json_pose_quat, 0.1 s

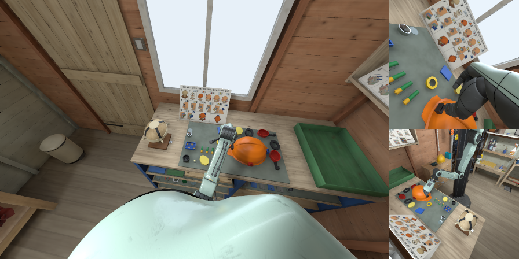R 365 -517 151, -21 -29 -93, 82 -57 0, 28, tips 19 23 148, 20 89 150, 8 53 90, -14 48 80. Base. Head -36 52. Camera 91 -44 880, 50 -36 -78, -59 -81 0
{"arm": {"position": [0.365, -0.517, 0.151], "rotation": [0.084, 0.871, 0.456, -0.162], "gripper": 0.028, "thumb": [0.019, 0.023, 0.148], "index": [0.020, 0.089, 0.150], "middle": [0.008, 0.053, 0.090], "ring": [-0.014, 0.048, 0.080]}, "base": [0.000, 0.000, 0.000], "head": [-0.626, 0.902]}

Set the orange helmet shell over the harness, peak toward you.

{"arm": {"position": [0.339, -0.543, 0.127], "rotation": [0.082, 0.892, 0.405, -0.184], "thumb": [0.019, 0.024, 0.148], "ring": [-0.014, 0.048, 0.079]}, "head": [-0.623, 0.902]}
